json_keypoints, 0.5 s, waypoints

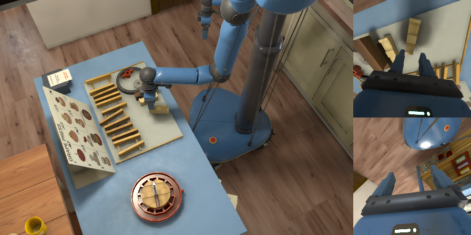R 176 -215 889, 0 0 -100, 0 100 0, 94. L 421 270 875, 0 0 -100, -4 100 0, 39. Base. Camera 207 1213 2355, 5 -51 -86, -100 -7 -2
{"right": {"points": [176.3, -215.4, 1008.9, 176.2, -272.4, 888.9, 176.2, -158.4, 888.9]}, "left": {"points": [421.2, 269.8, 995.2, 420.4, 299.6, 875.3, 422.5, 240.7, 875.1]}, "base": [0.0, 0.0, 0.000]}

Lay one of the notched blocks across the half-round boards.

{"right": {"points": [176.2, -215.0, 1009.0, 176.1, -272.0, 889.0, 176.2, -158.0, 889.0]}, "left": {"points": [423.5, 263.5, 981.9, 422.9, 292.6, 861.8, 424.4, 233.7, 862.0]}, "base": [-0.1, 0.0, 0.000]}
